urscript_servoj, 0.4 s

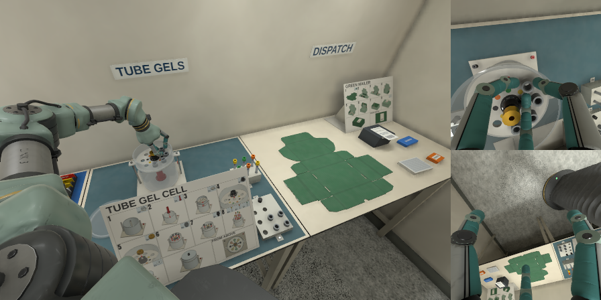R joints 6 115 19 106 -106 132 65, 308 -460 1345, 0 0 -100, 0 100 0, 142, tips 0 -82 147, 71 41 147, -71 41 147. L joints 99 78 -119 73 -96 63 -41, 472 632 1018, 30 0 -96, 92 -27 29, 26, tips 0 22 146, 18 -11 146, -18 -9 146. Torso joints 505. Base. Head 33 40. Camera 95 47 1549, 64 41 -65, 54 -84 0
servoj([0.0973, 2.0103, 0.3370, 1.8515, -1.8567, 2.3112, 1.1339]) # right
rq_move(0) # right
set_thumb([0.000, -0.082, 0.147]) # right
set_index([0.071, 0.041, 0.147]) # right
set_middle([-0.071, 0.041, 0.147]) # right
servoj([1.7252, 1.3659, -2.0755, 1.2694, -1.6789, 1.1068, -0.7228]) # left
rq_move(208) # left
set_thumb([0.000, 0.022, 0.146]) # left
set_index([0.018, -0.011, 0.146]) # left
set_middle([-0.018, -0.009, 0.146]) # left
set_torso([0.505])
set_base([0.000, 0.000, 0.0000])
set_head([0.5718, 0.7005])

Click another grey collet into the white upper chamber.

servoj([1.7441, 1.3696, -2.0729, 1.2744, -1.6955, 1.1327, -0.7257]) # left
rq_move(204) # left
set_index([0.018, -0.010, 0.146]) # left
set_middle([-0.020, -0.011, 0.146]) # left
set_base([0.000, 0.000, -0.0001])
